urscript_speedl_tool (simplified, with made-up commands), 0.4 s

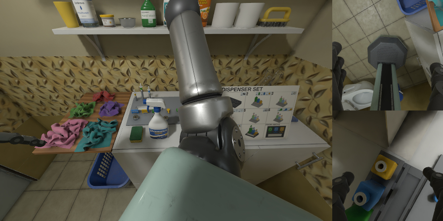R 280 397 599, 42 83 -37, -81 16 -57, 107, tips 0 -62 147, 23 103 129, 0 62 148, -23 103 129. L -391 275 101, 0 100 0, 49 0 87, 126, tips 0 76 145, 23 -74 147, 0 -74 147, -23 -74 147. Base. Head -61 42. Camera 1406, 0 68 74, 100 0 0

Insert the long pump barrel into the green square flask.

right: speedl(in_tool([0.000, 0.003, -0.003, 0.01, -0.02, -0.02]), a=5)
right: rq_move(0)
right: set_thumb([0.000, 0.003, 0.000])
right: set_index([0.000, 0.000, 0.000])
right: set_middle([0.000, 0.006, -0.001])
right: set_ring([0.000, 0.000, 0.000])
left: speedl(in_tool([0.000, 0.000, 0.000, 0.00, 0.00, 0.00]), a=5)
left: rq_move(0)
left: set_thumb([0.000, 0.000, 0.000])
left: set_index([0.000, 0.000, 0.000])
left: set_middle([0.000, 0.000, 0.000])
left: set_ring([0.000, 0.000, 0.000])
set_base([0.000, 0.000, 0.000])
set_head([0.00, 0.00])
